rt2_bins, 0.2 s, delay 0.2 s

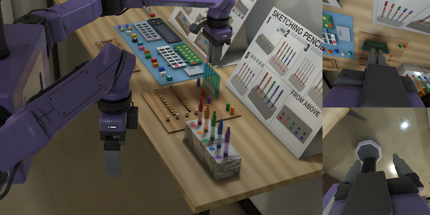R 341 -202 246, 0 0 -100, 0 -100 0, 94. L 589 430 126, 0 0 -100, 42 -91 0, 9. Base. Camera 442 -1065 953, -1 83 -56, 100 2 2

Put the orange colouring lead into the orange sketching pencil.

0 128 128 128 128 128 128 0 128 128 128 128 128 128 253 128 128 128
